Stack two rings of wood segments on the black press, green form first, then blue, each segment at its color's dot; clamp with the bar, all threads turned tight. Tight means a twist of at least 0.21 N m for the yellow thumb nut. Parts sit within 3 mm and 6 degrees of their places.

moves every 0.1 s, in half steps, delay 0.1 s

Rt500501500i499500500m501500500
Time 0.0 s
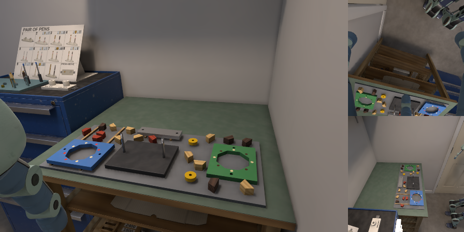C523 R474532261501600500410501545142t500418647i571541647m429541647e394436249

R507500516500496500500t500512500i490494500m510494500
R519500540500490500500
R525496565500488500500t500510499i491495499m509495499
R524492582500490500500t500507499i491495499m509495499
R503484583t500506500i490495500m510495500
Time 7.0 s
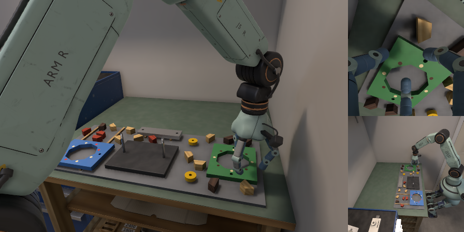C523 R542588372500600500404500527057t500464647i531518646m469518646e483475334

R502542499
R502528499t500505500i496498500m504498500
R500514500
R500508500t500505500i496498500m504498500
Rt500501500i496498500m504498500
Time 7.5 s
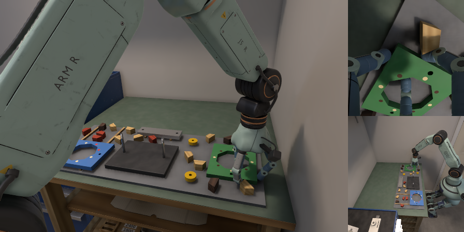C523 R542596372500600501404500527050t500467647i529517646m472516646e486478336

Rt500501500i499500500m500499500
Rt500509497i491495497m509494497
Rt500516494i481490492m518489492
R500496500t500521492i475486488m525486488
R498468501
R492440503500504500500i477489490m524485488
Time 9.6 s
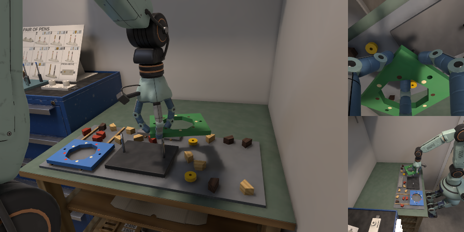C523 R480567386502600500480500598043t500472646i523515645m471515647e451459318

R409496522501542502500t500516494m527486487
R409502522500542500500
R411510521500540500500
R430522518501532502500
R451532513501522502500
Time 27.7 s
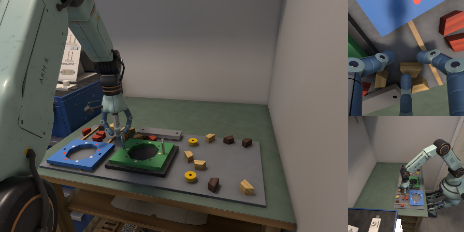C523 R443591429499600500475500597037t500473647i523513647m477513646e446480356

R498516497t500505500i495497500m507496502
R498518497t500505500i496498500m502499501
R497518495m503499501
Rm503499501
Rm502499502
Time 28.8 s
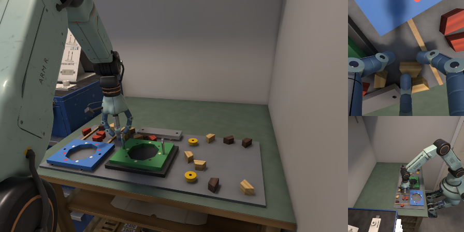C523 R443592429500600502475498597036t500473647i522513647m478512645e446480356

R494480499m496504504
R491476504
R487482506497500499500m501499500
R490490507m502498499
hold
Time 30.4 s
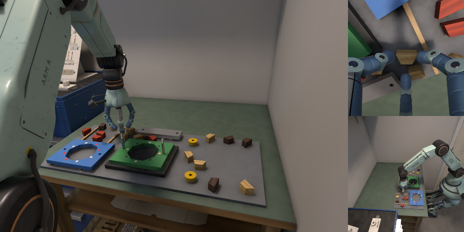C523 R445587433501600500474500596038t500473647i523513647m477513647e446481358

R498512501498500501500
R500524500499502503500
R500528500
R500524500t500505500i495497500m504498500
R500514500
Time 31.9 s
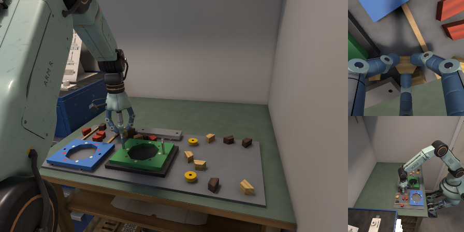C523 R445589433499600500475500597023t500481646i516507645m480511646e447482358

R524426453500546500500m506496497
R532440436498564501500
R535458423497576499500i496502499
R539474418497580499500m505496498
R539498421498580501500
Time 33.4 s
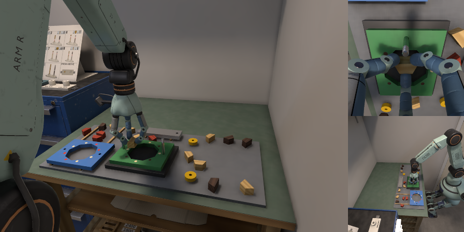C523 R460582402498600500572501569023t500481646i515507645m480511647e451465335

R498520501501502494500
R500528500
R498528501
R495520503i497501499
R494512502
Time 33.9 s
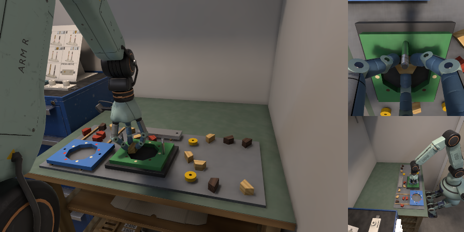C523 R459588403501600500573499568023t500481646i515507645m480511647e451467338

R496504501
Ri497500499
hold
Rt500501500i499501500m504498498
Rt500499500
Rt500497500i503503500m501500499
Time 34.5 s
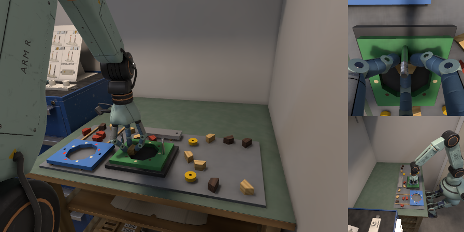C523 R458589403501600501573499568023t500481646i515507645m480511647e451468339

Rt500493501i507506501m498502500
Rt500493501i508506501m497502500
hold
hold
R500482500t500498500
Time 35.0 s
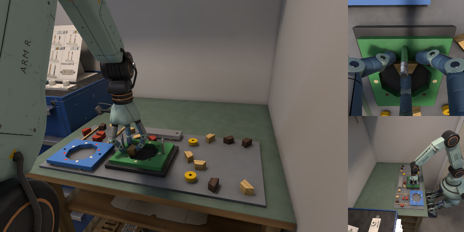C523 R458589403501600501573499568036t500474646i522513646m477513646e451468339

R500448500
R494422509500496500500t500501500i498499500m502499500
R482416524499490498500t500505499i494497498m506497498
R463434549497478499500t500501500i499500500m501500500
R441462581498466501500t500503499i496498499m505498499
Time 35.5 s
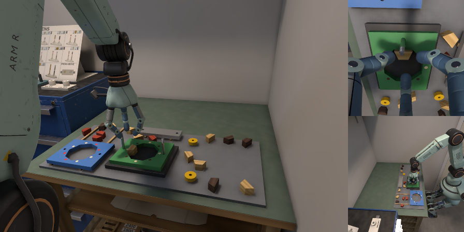C523 R456575405502600501570498571034t500474646i522512646m478512646e449464333

R427488599498460501500t500501501i500500501m500500501
R423506604498460501500t500502499i498499499m502499499
R424518602501460502500t500501501i501500501m499500501
R424526602502462503500t500502499i497498499m503498499
R425538601501464502500t500498501i502501501m498501501
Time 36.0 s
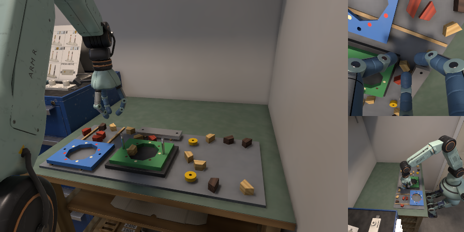C523 R438571430501600499541500591029t500477646i519511645m481511646e444475351

R428550597501466502500t500500501i501501501m499500501
R441558581501472502500i501501501
R461562553503482501500
R478550529504490502500
R492524513
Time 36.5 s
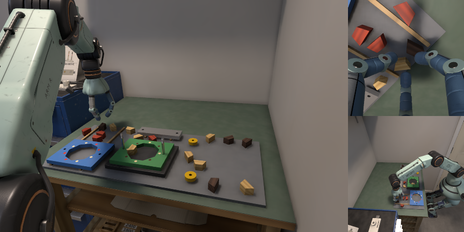C523 R420584453501600499515501599030t500477647i520512647m480511647e434498371

hold
hold
hold
R503514501
R503526501
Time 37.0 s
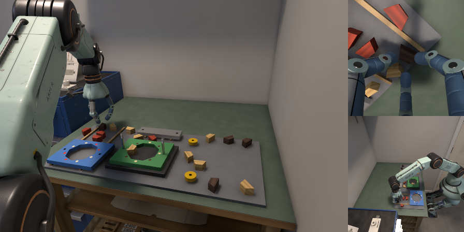C523 R419587454500600500513500599030t500477647i520512647m480511647e434500372

R503528501
R500524500t500506500i496497500m505497500
R500516500
R500508500t500506500i496497500m505497500
Rt500502499i499500499m502499499
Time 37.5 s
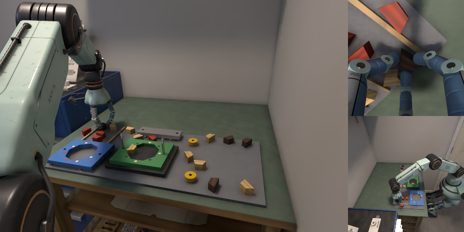C523 R420593455500600500513500599023t500482647i518510647m483509647e434502374

Rt500504498i495498498m505498498
Rt500504498i493497497m506497497
Rt500504498m507497497
R500494500
R501466497m506498497
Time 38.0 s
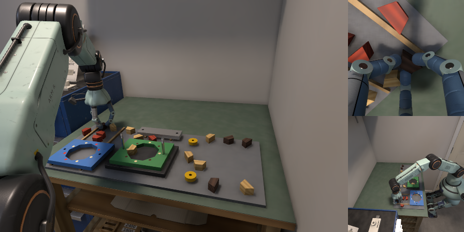C523 R420594455500600500513500599019t500484646i517509646m484508647e434502374

R504436492500498500500
R524422467500488500500m506499498
R544424439500476500500
R556432419500468500500
R564444409497464499500
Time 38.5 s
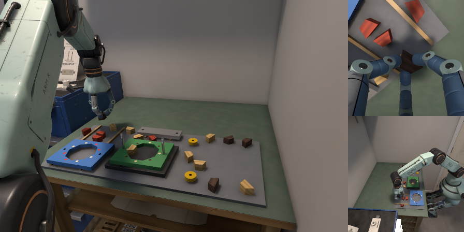C523 R425578448500600501504499600019t500485646i517509647m485508646e437489365

R568456404497464499500
R570464400497464499500
R569472398497466499500
R571482397497466499500
R572496396497466499500
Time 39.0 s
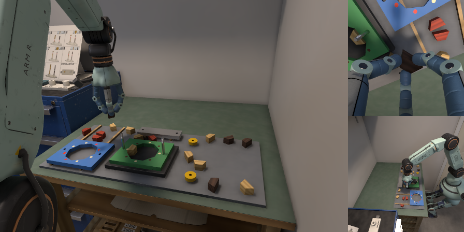C523 R443566421500600501471499596019t500485646i517509647m485508646e446469341

R572512399497468499500
R566538408497472499500
R554562423497478499500t500502499i493497497m507499497
R534572451499488498500
R514568478499496498500
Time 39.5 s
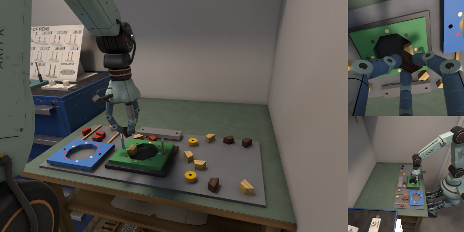C523 R461573396500600500445500584019t500485646i517509647m485508646e450461325

R504540495
hold
R499500498
hold
hold
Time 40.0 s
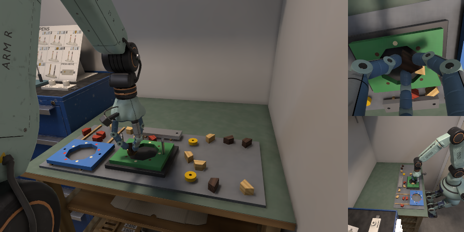C523 R463582393500600500444500583019t500484646i517509647m485508646e451463329

hold
R500504500499502503500
R501510502499504506500
R502514506
R498516508
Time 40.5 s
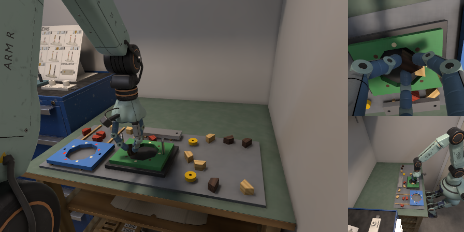C523 R463584393498600499445500584019t500484646i517509647m485508646e451463330

R497514507
R498510504
R497508499
R496508498
R496514498
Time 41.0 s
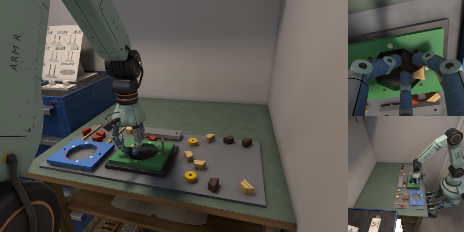C523 R462587394498600499445500584019t500484646i517509647m485508646e452465333

R497518499
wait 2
R500502500
hold
Rt500501500i494498498m505500499
Ri498499499m502500499
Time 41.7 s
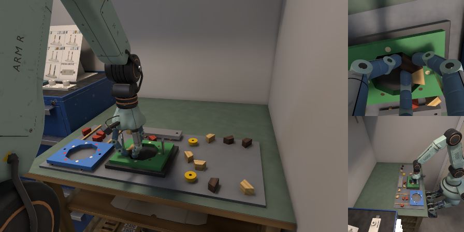C523 R462590394498600499445499584019t500484646i517509646m485508646e452465335

Rt500499500i501501500m499501500
Rt500497500i503502500m497502500
Rt500496500i504502501m497502500
Ri504502501
hold
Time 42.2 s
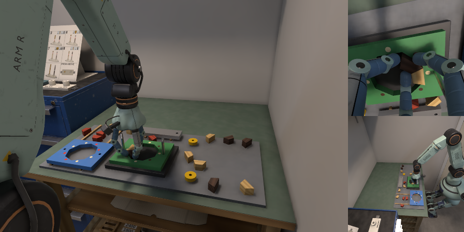C523 R462590394498600499445500584024t500481646i518510646m482510646e452465335

Ri504502501
R500496500i504502501
R499468503i504503501
R495436511500498500500t500494500i505503500m496503500
R482418534500490500500i502502500
R467418563500482500500t500495500
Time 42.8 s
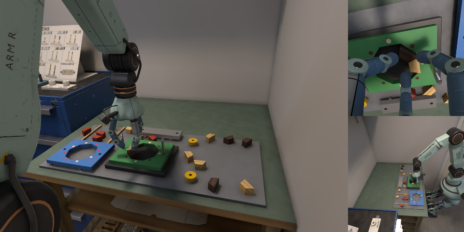C523 R461580396498600499444499583033t500477646i524513647m479512646e451463331

R456442589500476500500
R449470607502472499500t500499500
R445494612502472499500
R441508614502474499500
R443522613502476499500
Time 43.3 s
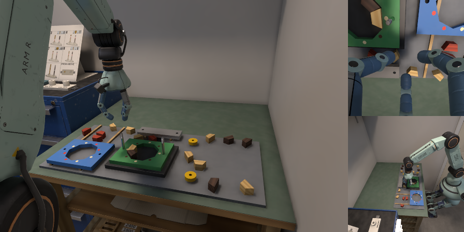C523 R448569422499600499426500568038t500473646i524514647m477513647e448469341

R445534612503476501500
R449548604503478501500
R452558594503482501500
R463564571503486501500
R477558542503492501500
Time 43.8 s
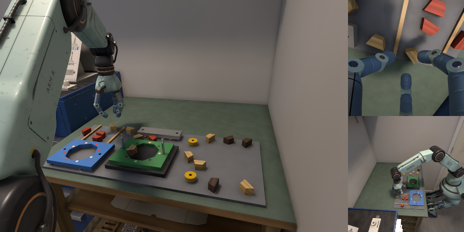C523 R434581450500600499414501552038t500473646i524514647m477513647e442490366

R491536518
hold
hold
hold
R501514502500498500500
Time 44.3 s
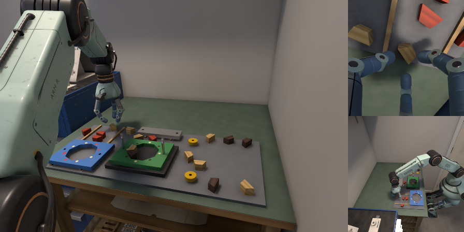C523 R431587453500600500413500550038t500473646i524514647m477513647e440497371

R501528502
R500530500
R502524499t500505500i496498500m504498500
R502516499
Ri496498500m504497500
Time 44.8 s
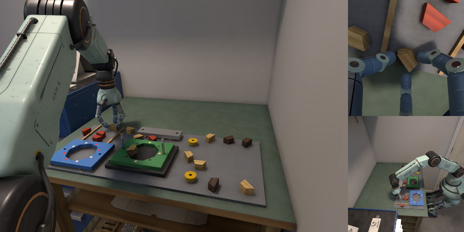C523 R432593454500600500413500549034t500476646i522513647m479513647e440499373

R500502500t500505500i496497500m504497500
Ri496497500m504498500
Rt500501500i497498499m503499499
Rt500502498i494497497m505498497
R500496500
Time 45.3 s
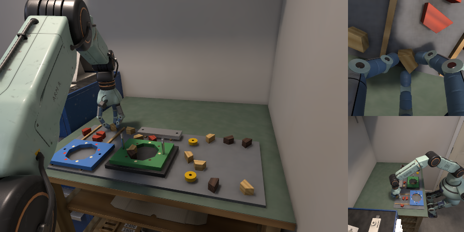C523 R432593454500600500413500549026t500480647i520511647m482510647e440500373

R501466497t500505498i492496497m506498498
R506436491500502500500i492495497m504500499
R530426463500512500500i493495497m504501500
R556434433500524500500i493494497
R572448413500532500500t500502500
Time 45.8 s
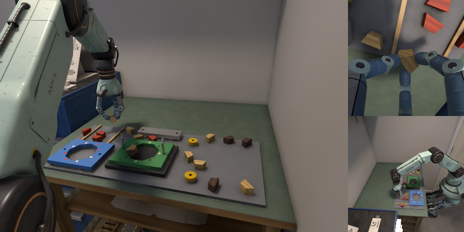C523 R436581448500600501416500554022t500483645i519512647m485507645e441492368

R578466404497534499500
R579478402497538499500
R580486401497540499500m504503499
R582494399497540499500
R582502399497542499500
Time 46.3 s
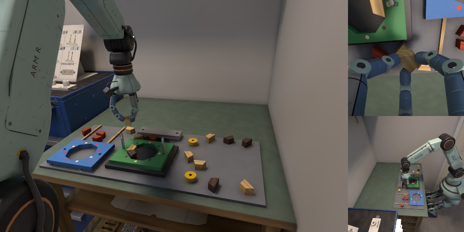C523 R458573422500600501440499580022t500482646i520511647m485508646e450472346

R579512402497544499500i492496497m503499499
R574524409497542499500
R557536431497532499500
R538542456499522498500
R519530478
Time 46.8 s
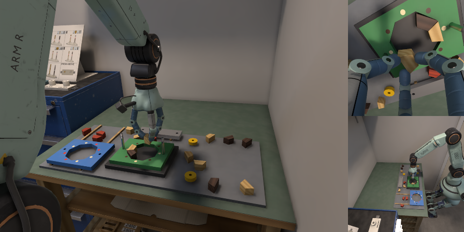C523 R477580399499600500471500596022t500483646i520511647m485506645e455465333

hold
R500502500499500498500
hold
hold
R503508501499502503500
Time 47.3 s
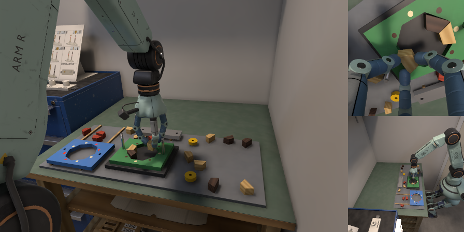C523 R478582397500600499474501597021t500483646i519511647m485506646e455465333

R504520499498504504500t500502499m504500498
R503528501
R500528500
R503522498m504501499
R508516497
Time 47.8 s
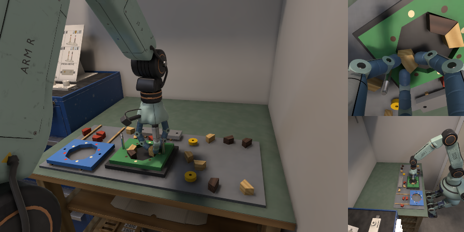C523 R479588397498600498476501597021t500483646i519511647m485506645e457467337

hold
hold
R500502500
hold
Rt500501500i494496498m503501500
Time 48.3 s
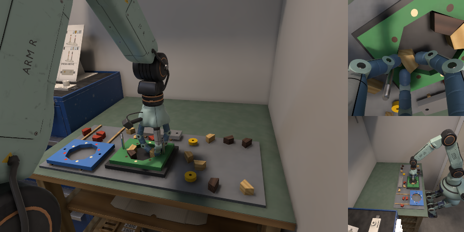C523 R479590397498600498476501597021t500483645i520512647m485506645e458468338

Ri498498499m501500500
Rt500499500i501500500m499501500
Rt500496500i502501500m497502500
Rt500494500i504502499m495503500
Rt500490501i504503499m491506501
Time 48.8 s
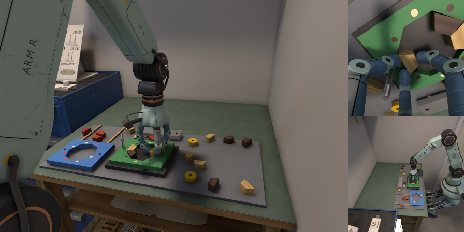C523 R479590397498600498476501597024t500482645i522513647m485507645e458468338

Rt500490501i503502499m491507502
Rt500491501i499500500m491508502
R500496500t500493501i499499500m492507502
R501466502t500497501m496504502
R504432502t500505499i496497498m505497499
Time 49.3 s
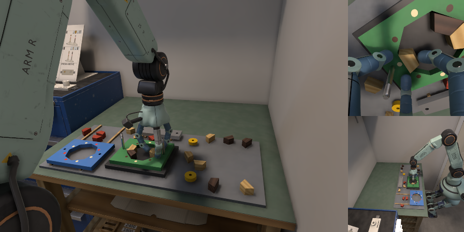C523 R479588397498600498476501597043t500469646i524514647m474515646e458468338

R519416507501504502500t500507499m508495498
R541422514500510500500t500504500i497498500m503498500
R577448528499516498500t500503501m501499501
R609474540499522498500t500501500i499500500m501499500
R624498545500524500500t500504498i496498498m505497498
